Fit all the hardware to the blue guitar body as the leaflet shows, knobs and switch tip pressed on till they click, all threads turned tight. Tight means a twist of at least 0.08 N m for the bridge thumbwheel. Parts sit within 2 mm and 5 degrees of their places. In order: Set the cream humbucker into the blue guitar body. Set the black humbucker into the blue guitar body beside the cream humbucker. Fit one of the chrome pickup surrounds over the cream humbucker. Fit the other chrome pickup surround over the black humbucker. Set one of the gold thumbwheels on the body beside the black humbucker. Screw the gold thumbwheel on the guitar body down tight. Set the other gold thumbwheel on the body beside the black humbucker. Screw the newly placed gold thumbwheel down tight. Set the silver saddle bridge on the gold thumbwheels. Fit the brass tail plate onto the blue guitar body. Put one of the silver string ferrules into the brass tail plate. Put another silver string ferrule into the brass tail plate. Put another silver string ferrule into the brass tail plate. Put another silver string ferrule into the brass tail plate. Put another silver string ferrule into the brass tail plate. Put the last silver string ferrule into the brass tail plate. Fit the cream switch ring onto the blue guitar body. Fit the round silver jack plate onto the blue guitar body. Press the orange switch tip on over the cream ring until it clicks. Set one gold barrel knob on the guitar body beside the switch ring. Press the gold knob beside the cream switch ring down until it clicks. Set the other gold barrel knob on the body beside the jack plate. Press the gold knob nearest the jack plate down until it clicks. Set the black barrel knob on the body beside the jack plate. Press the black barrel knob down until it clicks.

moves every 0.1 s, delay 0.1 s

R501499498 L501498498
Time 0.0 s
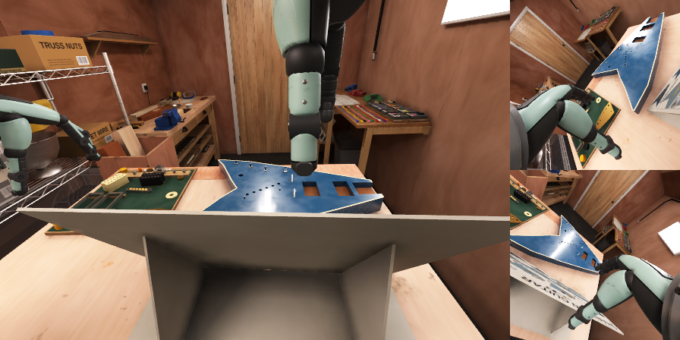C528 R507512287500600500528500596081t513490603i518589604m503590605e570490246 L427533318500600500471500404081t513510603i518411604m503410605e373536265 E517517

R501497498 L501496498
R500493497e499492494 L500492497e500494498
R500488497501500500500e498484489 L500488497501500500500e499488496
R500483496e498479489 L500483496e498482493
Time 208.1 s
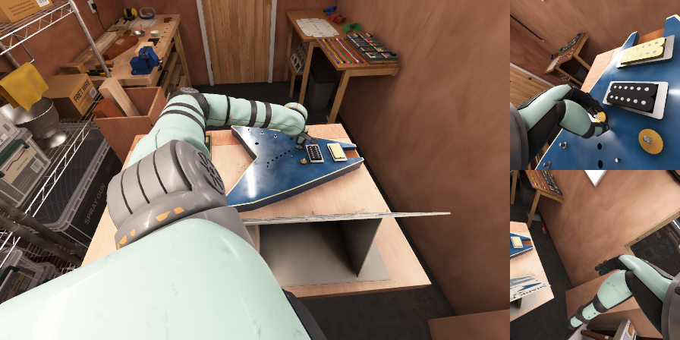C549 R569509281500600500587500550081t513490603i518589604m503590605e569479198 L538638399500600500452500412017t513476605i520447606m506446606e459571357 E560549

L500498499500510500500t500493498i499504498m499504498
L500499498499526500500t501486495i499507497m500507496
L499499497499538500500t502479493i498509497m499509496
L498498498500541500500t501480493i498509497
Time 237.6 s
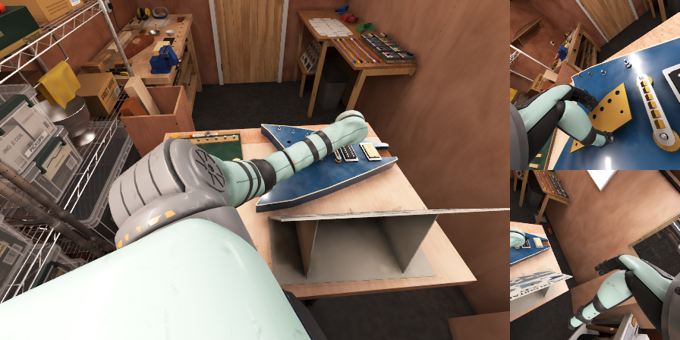C549 R569509281500600500587500550081t513490603i518589604m503590605e569479198 L550636388500600499557500418050t513493604i520430606m505431605e498604334 E560549

Lt499491499i501504499
L498497499
hold
L499497498
hold
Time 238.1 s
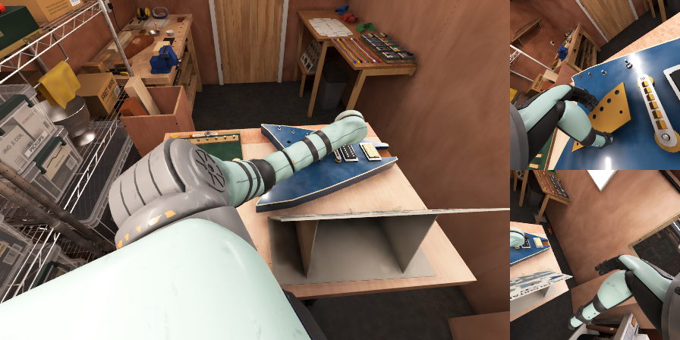C549 R568509281500600500587500550081t513490603i518589604m503590605e569479198 L550636388500600499557500418051t512493604i521430605m506431605e498605334 E560549

hold
hold
L501498498t501490500i499504500
L502498497
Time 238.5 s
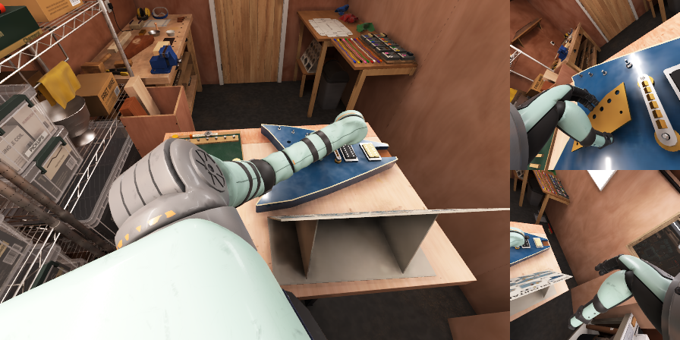C549 R568509281500600500587500550081t513490603i518589604m503590605e569479198 L550636388500600499557500418051t511493604i521430605m506431605e498605334 E560549

L503498496
L503498496
L502499497
L500500498
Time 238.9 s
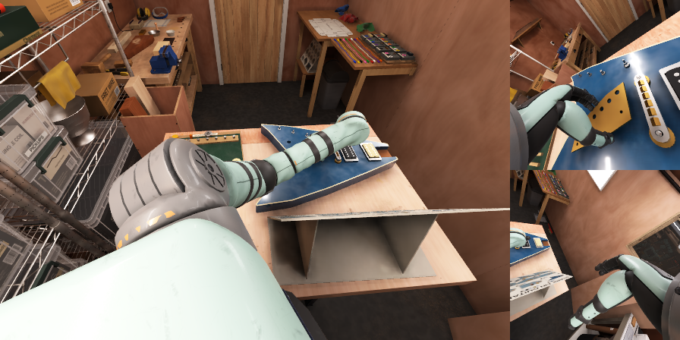C549 R568509281500600500587500550081t513490603i518589604m503590605e569479198 L551636388500600499558500418051t512493604i520430605m506431605e499605333 E560549

hold
L499499498
L500500498e499497503
L500500499
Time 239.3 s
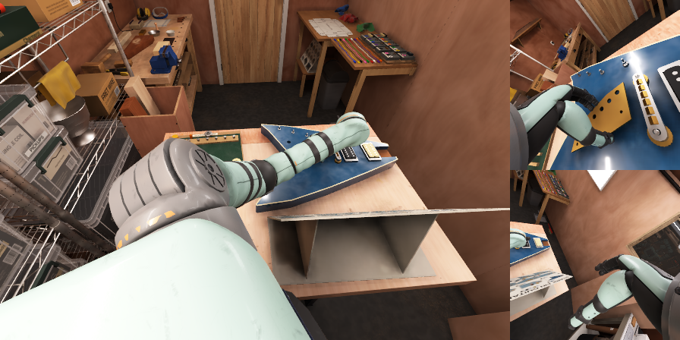C549 R568509281500600500587500550081t513490603i518589604m503590605e569479198 L551637387500600499557500418051t512493604i520430605m506431605e499604334 E560549

L499499499
L499499498
hold
hold
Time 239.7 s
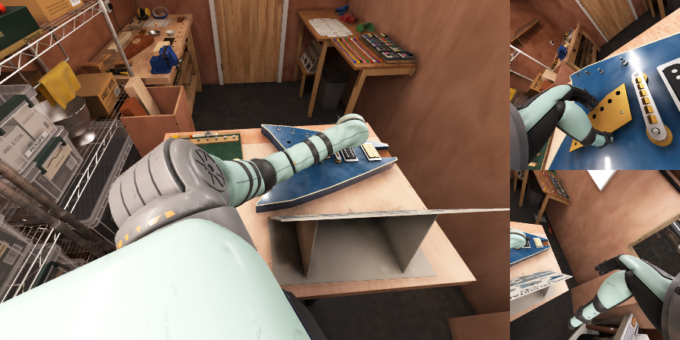C549 R569509281500600500587500550081t513490603i518589604m503590605e569479198 L551638387500600499557500418051t512493604i520430605m506430605e498604334 E560549

L500498499t501493500i500503500m500504499
Lt500498500i500501500m500501500
Lt500501500i500499500m500499500
Lt500501500i500499500m500499500
Lt500502500i500498500m500498500
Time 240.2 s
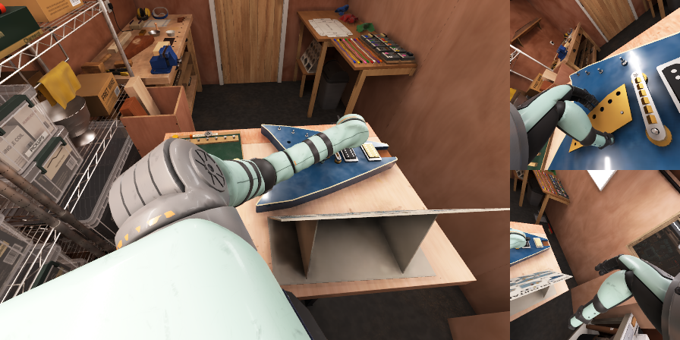C549 R569509281500600500587500550081t513490603i518589604m503590605e569479198 L551638388500600499557500418053t512495604i520429605m506429605e499604334 E560549

Lt500502500i500497500m500497500
L499498498t500501500m500497500
hold
Lt501500500
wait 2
L500492499
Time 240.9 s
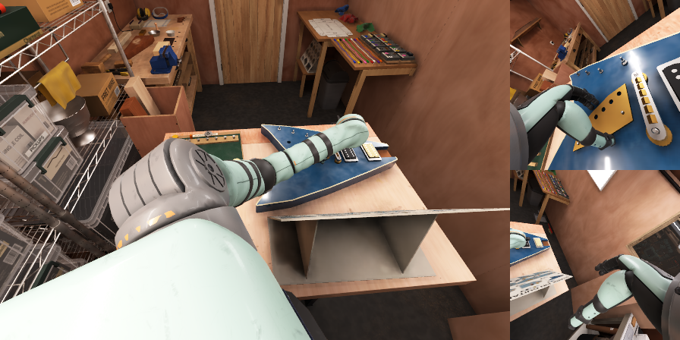C549 R568509281500600500587500550081t513490603i518589604m503590605e569479198 L551638388500600499557500418058t513496604i520426605m506426605e499604334 E560549

L500485499
L499479498
L499476498
L500483498
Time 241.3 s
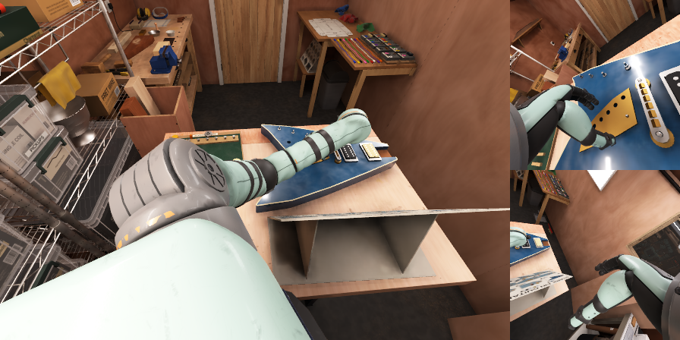C549 R569509281500600500587500550081t513490603i518589604m503590605e569479198 L551632388500600499557499418058t513496604i520426605m506426605e501604333 E560549

hold
hold
L499498499
L496497500t500496500i500503500m500503500
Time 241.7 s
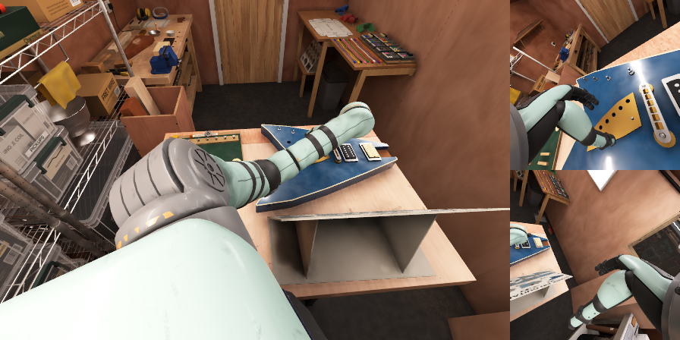C549 R568509281500600500587500550081t513490603i518589604m503590605e569479198 L551629388500600499557500418058t513496604i520426605m506426605e501604333 E560549

L482495506500504500500t500491500i500509500m500508500
L466494512500508500500t500487500i500513500m500512500e463503514
L456494516500511500500t500488500i500512500m500512500e450500518
L452495518500512500500t500489500i500511500m500512500e445496517
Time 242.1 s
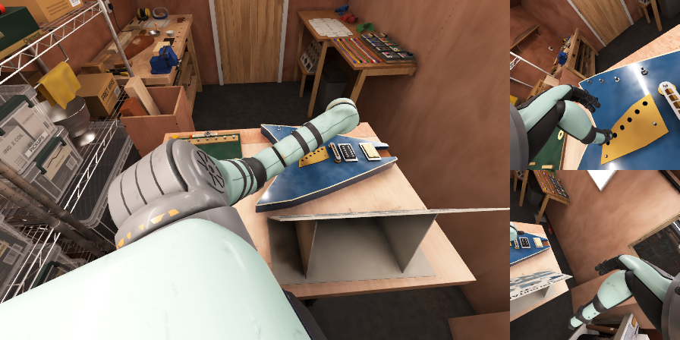C549 R568509281500600500587500550081t513490603i518589604m503590605e568479198 L538628393500600499548500413035t513485604i520438605m506437605e486605338 E560549

L452496519500512500500t500492500i500505500m500505500e444491514
L453497519500511500500t500497500i500504500m500504500e445487511
L453497518500511500500t500497500m500502500e445484508
L453497518500512500500t501492498i499506499m500506498
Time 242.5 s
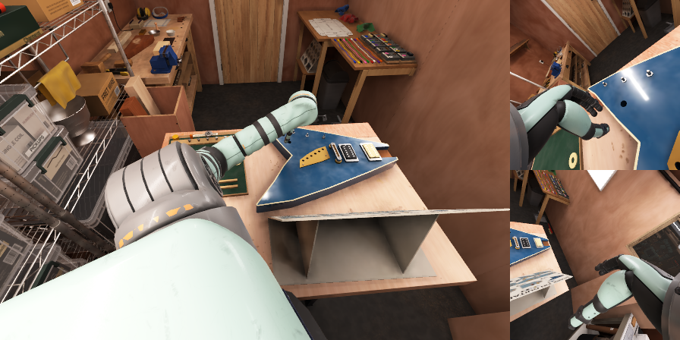C549 R569509281500600500587500550081t513490603i518589604m503590605e569479198 L518627401500600500532500405022t513478605i520444605m506444605e462600342 E560549

L453497518500512500500t500499500i500501500m500501500
L452498518500511500500t500492498i499504499m500504499
L452499519500511500500t499502501i500498501m500498501
L452499519500512500500
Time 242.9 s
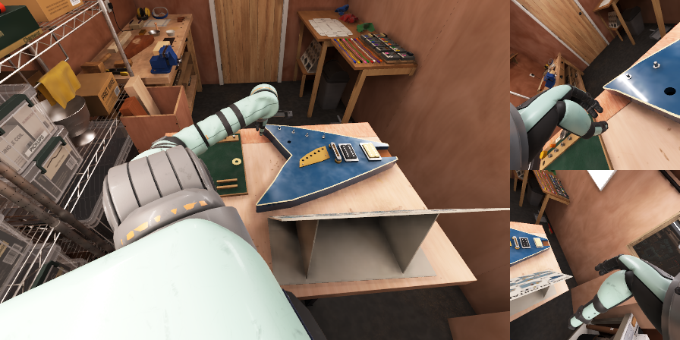C549 R569508281500600500587500550081t513490603i518589604m503590605e569479198 L497627410499600499515499401013t513472603i519447605m506447605e442591341 E560549

L454499518501512500500t500504501
L456500516501511500500
L461501514500509500500
L467504512500508500500
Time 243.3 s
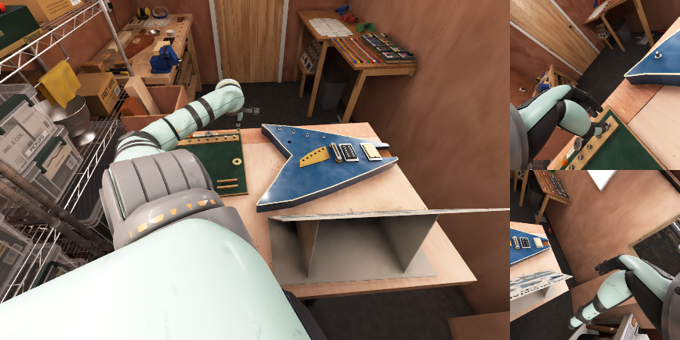C549 R569508281500600500587500550081t513490603i518589604m503590605e570479198 L478628418500600499498499400019t513476604i520445606m506445605e430585337 E560549

L476509509500506500500
L485513505501504500500
L493512502
L498509500
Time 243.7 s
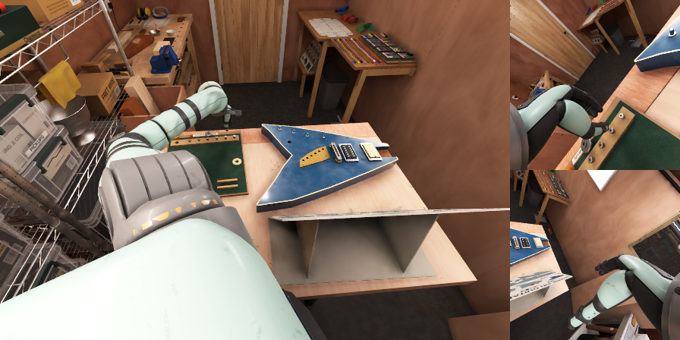C549 R569508281500600500587500550081t513490603i518589604m503590605e570479198 L470633421500600500491500400019t513476604i520445606m506445605e428586335 E560549

L500504499500500500500
hold
hold
hold
L508504498
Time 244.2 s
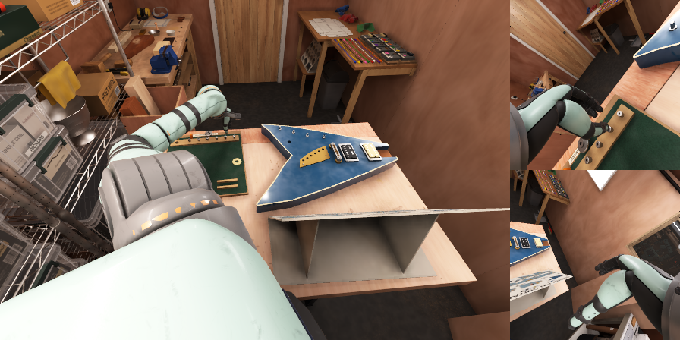C549 R569508281500600500587500550081t513490603i518589604m503590605e570479198 L470635421500600500491500400019t513476604i520445606m506445605e429587335 E560549

L515510499
L515511499
L512510499
L506510499
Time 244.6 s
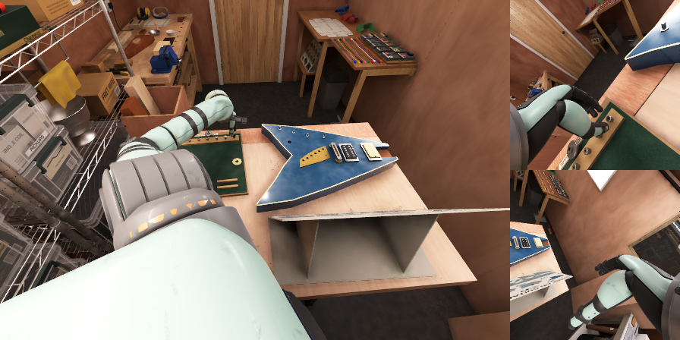C549 R569508281500600500587500550081t513490603i518589604m503590605e570479198 L476640421500600500491500400019t513476604i520445606m506445605e433590336 E560549

L502508498
L500506498
L499504499
hold
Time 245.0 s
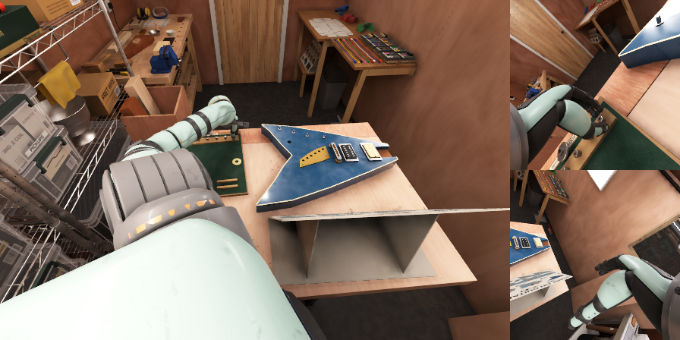C549 R569508281500600500587500550081t513490603i518589604m503590605e570479198 L476644422500600500491500400019t513476604i520445606m506445605e434592336 E560549

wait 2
Lt500495500i500507500m500505500
hold
Lt500495500i500507499m500505500
Lt500495500i500507499m500505500
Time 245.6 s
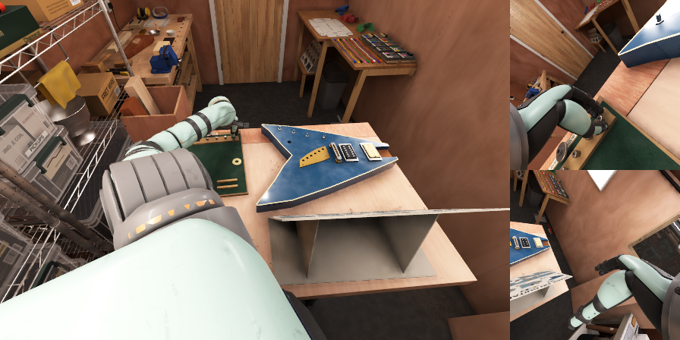C549 R569508281500600500587500550081t513490603i518589604m503590605e570479198 L476644422500600500491500400010t513472605i520451606m506449605e434592336 E560549

Lt500496500i500506500m500505500
Lt500499500i500505500m500506500
Lt500497499i499501499m500502499
Lt500492497i499502498m499503498
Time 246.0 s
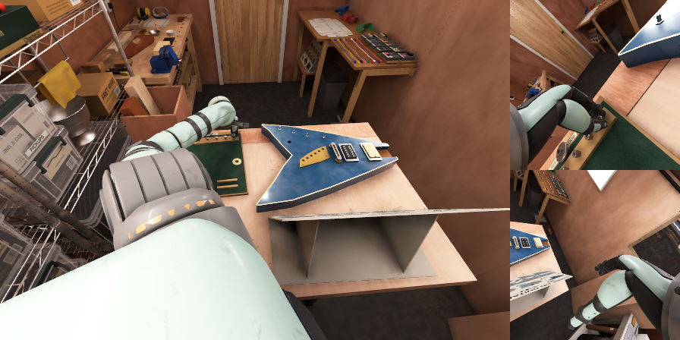C549 R569508281500600500587500550081t513490603i518589604m503590605e570479198 L476644422500600500491500400005t513471605i520456606m506453606e434592336 E560549

Lt501487496i499502498m499503497
Li499504498m499504497
Li499505498m500505497
Lt500491497m500506498
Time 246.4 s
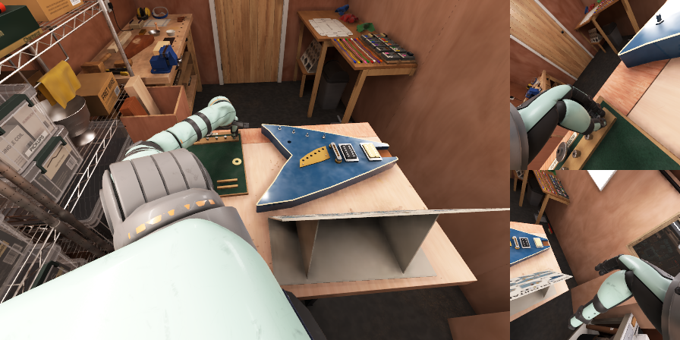C549 R569508281500600500587500550081t513490603i518589604m503590605e570479198 L476644422500600500491500400002t513468604i520455605m505452605e434592336 E560549

L500497499
L500494499
L500490499
L500488498
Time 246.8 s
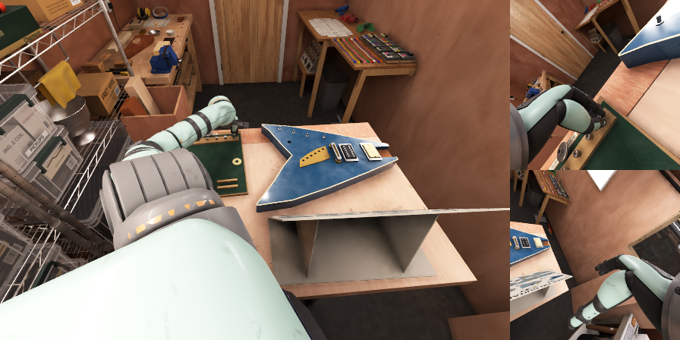C549 R569508281500600500587500550081t513490603i518589604m503590605e570479198 L476643422500600500491500400002t513468604i520456605m505452606e434591336 E560549

L500482498
L500472498
L507466497
L519467493
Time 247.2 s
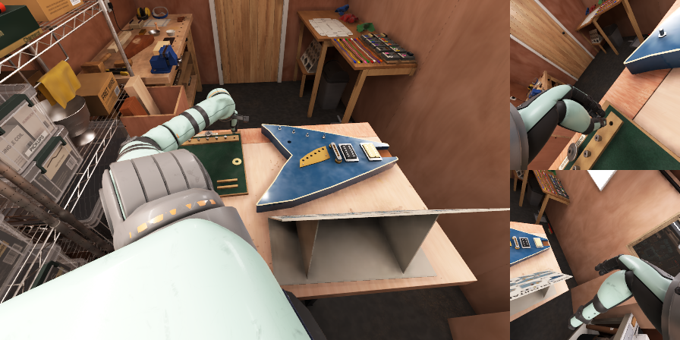C549 R569508281500600500587500550081t513490603i518589604m503590605e570479198 L477633421500600500491500400002t513468604i520456605m505452606e432587338 E560549

L532474490
L543486487
L549494485
L551497484
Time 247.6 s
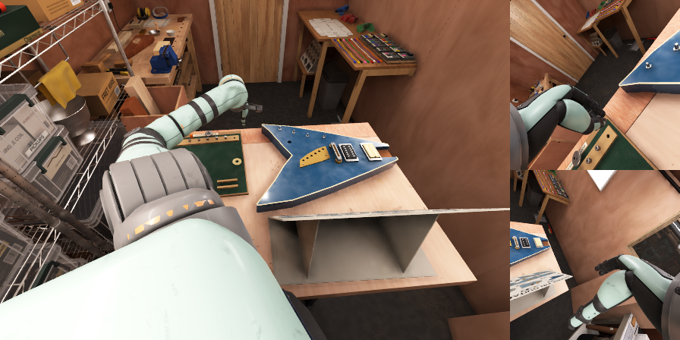C549 R569508281500600500587500550081t513490603i518589604m503590605e570479198 L492625417500600500491500400002t513468604i520456605m505452606e439587342 E560549

L551497484
L551497484t499491497m500507496
L550497484
L550498484
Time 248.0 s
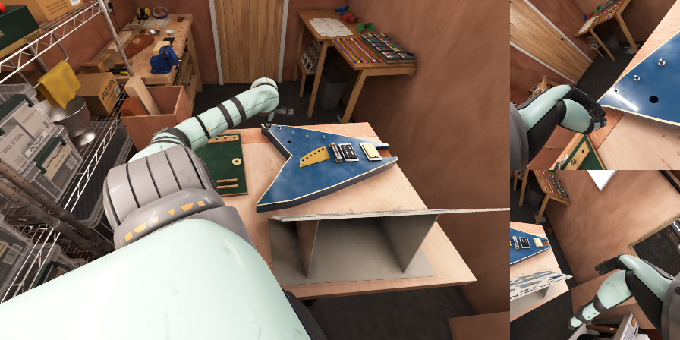C549 R569508281500600500587500550081t513490603i518589604m503590605e569479198 L515625411499600500491500400002t513468604i520456605m505452605e453591346 E560549

L550498484
L550499484
L550500484
L549500484
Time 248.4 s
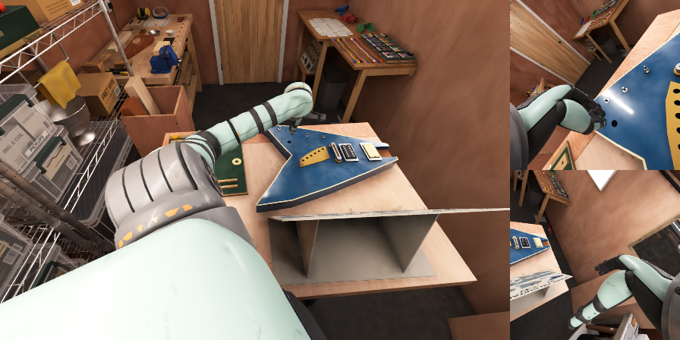C549 R569508281500600500587500550081t513490603i518589604m503590605e569479198 L537625404499600500491500400002t513468604i520456605m506452605e472595347 E560549

L545500485
L539502487
L530506489
L520512492
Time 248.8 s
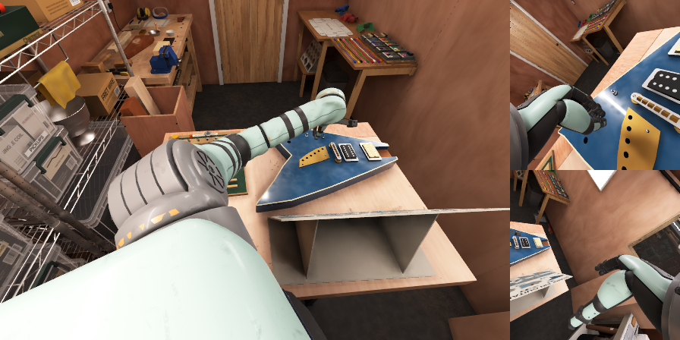C549 R569509281500600500587500550081t513490603i518589604m503590605e569479198 L556627399499600500491500400002t513468604i520456605m506452605e487596345 E560549

L511514495
L503511497
L500507498
hold
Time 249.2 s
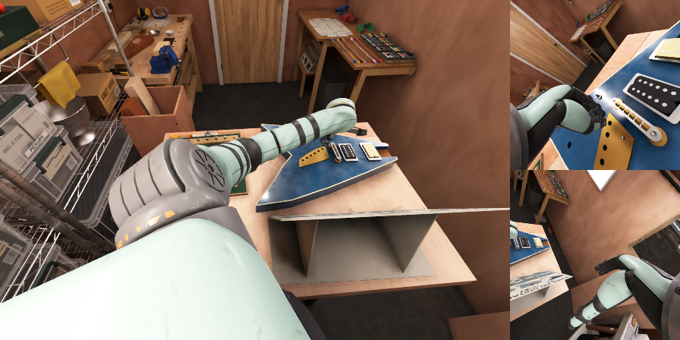C549 R568508281500600500587500550081t513490603i518589604m503590605e569479198 L560633398500600500491500400002t513468604i520456605m506452605e490597344 E560549

hold
hold
L499499499
L499501499i499503499
L499501499
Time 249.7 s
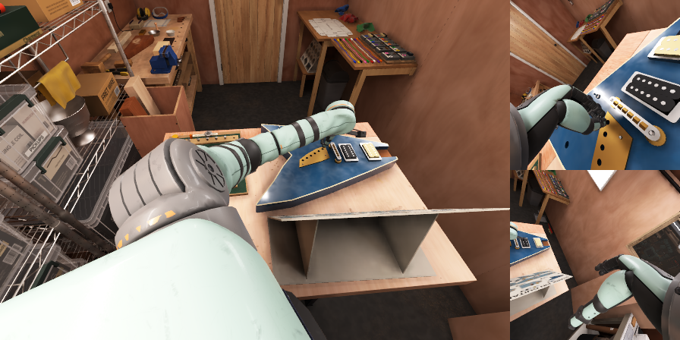C549 R569508281500600500587500550081t513490603i518589604m503590605e569479198 L560634398500600500491500400002t513468604i520456605m506452605e490597344 E560549

L500501499
L500501499
L499500498
L499499498
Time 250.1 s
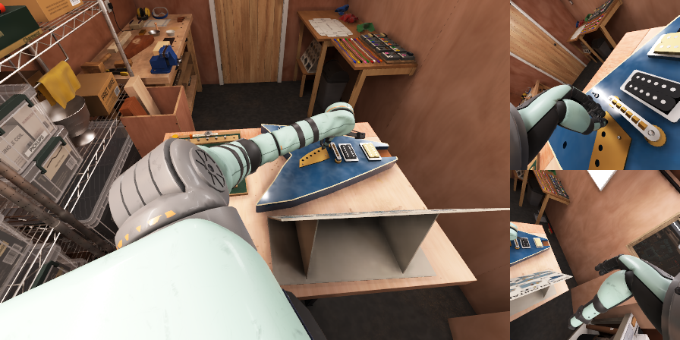C549 R569508281500600500587500550081t513490603i518589604m503590605e569479198 L560635398500600500491500400002t513468604i520456605m506452605e490597344 E560549

L500499498
L500500499
L499500499
L499501498
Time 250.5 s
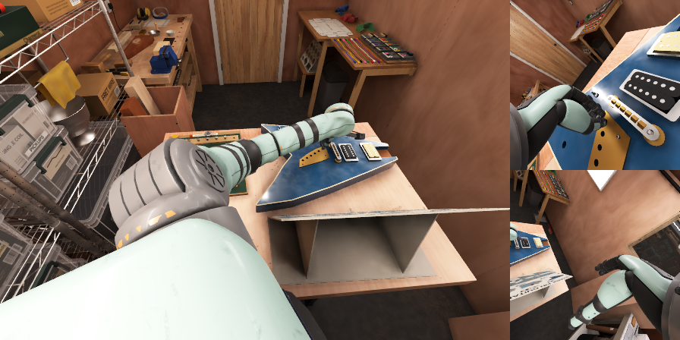C549 R569508281500600500587500550081t513490603i518589604m503590605e569479198 L560635398500600500491500400002t513468604i520456605m506452605e490597344 E560549

L500502499
L500498499
hold
hold
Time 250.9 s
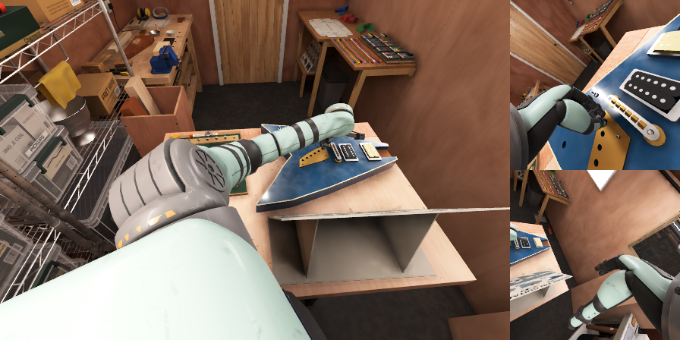C549 R569508281500600500587500550081t513490603i518589604m503590605e569479199 L560635398500600500491500400002t513469604i520456605m506452605e490597344 E560549

hold
hold
hold
hold
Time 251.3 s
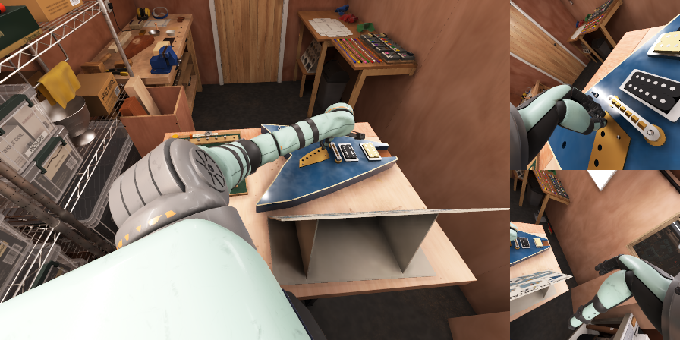C549 R569508281500600500587500550081t513490603i518589604m503590605e569479198 L560635398500600500491500400002t513469604i520456605m506452605e490597344 E560549

L499499499
hold
hold
L499500499
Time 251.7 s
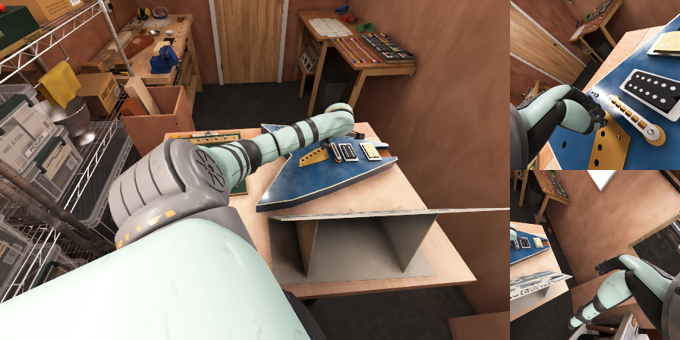C549 R569508281500600500587500550081t513490603i518589604m503590605e569479198 L560635398500600500491500400002t513469604i520456605m506453605e490597344 E560549

hold
L500499499
hold
L500500498
